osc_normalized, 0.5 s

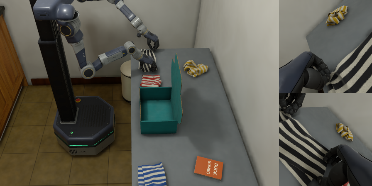R 527 -87 816, 3 1 -100, 98 21 4, 43, tips 15 18 124, 21 76 126, 4 76 125, -13 76 122, -27 78 110. L 575 132 829, 4 -1 -100, -99 13 -4, 0, tips 16 -43 122, 20 -57 125, 4 -57 124, -12 -53 121, -28 -55 109. Base. Camera 448 -1612 2044, 1 72 -69, 100 -2 0

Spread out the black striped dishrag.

[0.001, 0.003, -0.015, 0.000, 0.000, 0.000, 0.48, 0.004, 0.088, -0.013, 0.000, -0.041, -0.006, 0.000, -0.029, -0.006, 0.000, -0.034, 0.000, 0.000, -0.039, 0.000, 0.000, 0.000, 0.000, 0.000, 0.000, 0.000, 1.00, 0.000, 0.000, 0.000, 0.000, 0.000, 0.000, 0.000, 0.000, 0.000, 0.000, 0.000, 0.000, 0.000, 0.000, 0.000, 0.000, 0.000, 0.000]
